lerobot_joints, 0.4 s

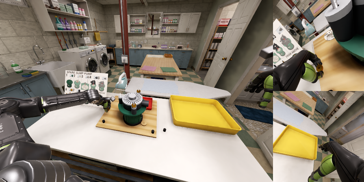R joints 119 43 -93 83 -96 81 -138, 577 -238 1209, -1 0 -100, 100 -4 -1, 96, tips 15 -12 123, 21 106 124, 4 106 125, -13 107 122, -28 104 102. L joints 111 87 -124 110 54 -56 61, 444 472 930, -2 0 -100, -91 -42 1, 16, tips 15 -30 124, 24 -62 125, 6 -61 125, -10 -43 56, -22 -42 51. Torso joints 434. Base. Camera 101 43 1423, 74 39 -55, 47 -88 0
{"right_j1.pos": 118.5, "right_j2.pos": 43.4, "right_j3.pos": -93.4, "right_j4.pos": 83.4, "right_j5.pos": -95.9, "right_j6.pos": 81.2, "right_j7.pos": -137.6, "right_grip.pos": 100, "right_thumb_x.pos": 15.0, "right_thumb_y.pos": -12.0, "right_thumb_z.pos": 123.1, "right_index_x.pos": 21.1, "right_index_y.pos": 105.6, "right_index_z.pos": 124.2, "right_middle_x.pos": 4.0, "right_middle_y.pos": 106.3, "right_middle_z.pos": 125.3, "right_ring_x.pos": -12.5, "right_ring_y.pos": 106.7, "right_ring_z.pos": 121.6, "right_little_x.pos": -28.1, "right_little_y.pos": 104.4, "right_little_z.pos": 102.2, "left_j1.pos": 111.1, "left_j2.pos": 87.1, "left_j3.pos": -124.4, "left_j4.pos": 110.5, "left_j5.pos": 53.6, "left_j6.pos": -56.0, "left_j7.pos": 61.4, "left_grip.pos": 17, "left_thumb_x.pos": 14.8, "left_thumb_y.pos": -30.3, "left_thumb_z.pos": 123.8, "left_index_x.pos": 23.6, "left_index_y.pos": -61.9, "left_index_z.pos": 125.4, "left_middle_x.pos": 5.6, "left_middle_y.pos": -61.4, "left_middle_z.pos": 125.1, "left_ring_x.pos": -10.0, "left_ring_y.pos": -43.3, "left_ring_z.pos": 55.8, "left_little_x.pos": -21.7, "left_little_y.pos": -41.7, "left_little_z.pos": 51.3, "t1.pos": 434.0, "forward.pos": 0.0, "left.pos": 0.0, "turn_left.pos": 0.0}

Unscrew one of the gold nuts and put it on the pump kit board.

{"right_j1.pos": 118.5, "right_j2.pos": 43.4, "right_j3.pos": -93.4, "right_j4.pos": 83.4, "right_j5.pos": -95.9, "right_j6.pos": 81.2, "right_j7.pos": -137.6, "right_grip.pos": 100, "right_thumb_x.pos": 14.9, "right_thumb_y.pos": -12.0, "right_thumb_z.pos": 123.1, "right_index_x.pos": 21.1, "right_index_y.pos": 105.6, "right_index_z.pos": 124.3, "right_middle_x.pos": 3.9, "right_middle_y.pos": 106.3, "right_middle_z.pos": 125.3, "right_ring_x.pos": -12.6, "right_ring_y.pos": 106.7, "right_ring_z.pos": 121.6, "right_little_x.pos": -28.2, "right_little_y.pos": 104.3, "right_little_z.pos": 102.2, "left_j1.pos": 105.7, "left_j2.pos": 86.9, "left_j3.pos": -126.9, "left_j4.pos": 106.4, "left_j5.pos": 53.7, "left_j6.pos": -42.9, "left_j7.pos": 53.8, "left_grip.pos": 1, "left_thumb_x.pos": 16.3, "left_thumb_y.pos": -49.4, "left_thumb_z.pos": 117.7, "left_index_x.pos": 22.2, "left_index_y.pos": -51.3, "left_index_z.pos": 121.9, "left_middle_x.pos": 5.6, "left_middle_y.pos": -52.6, "left_middle_z.pos": 120.9, "left_ring_x.pos": -10.1, "left_ring_y.pos": -43.6, "left_ring_z.pos": 55.5, "left_little_x.pos": -21.1, "left_little_y.pos": -40.8, "left_little_z.pos": 52.1, "t1.pos": 434.0, "forward.pos": -0.1, "left.pos": -0.1, "turn_left.pos": 0.0}
